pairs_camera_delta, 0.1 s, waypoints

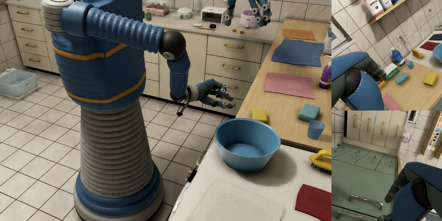R 342 -49 1689, 93 37 2, 22 -60 77, 23, tips 27 41 198, 28 109 200, 11 70 120, -18 65 106. L 376 -424 1474, 15 90 41, -71 -19 68, 154, tips 27 17 196, 37 -167 198, 7 -168 200, -22 -169 194. Camera 1669, 0 -84 -54

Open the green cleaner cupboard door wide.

R: position x=+0 y=+0 z=+1 grip=-1 thumb thumb_x=+0 thumb_y=+0 thumb_z=-1 index index_x=+0 index_y=+0 index_z=+0 middle middle_x=+0 middle_y=+0 middle_z=+0 ring ring_x=+0 ring_y=+0 ring_z=+0 | L: position x=+0 y=+0 z=+0 rotation rx=+0.2 ry=-0.4 rz=+0.0
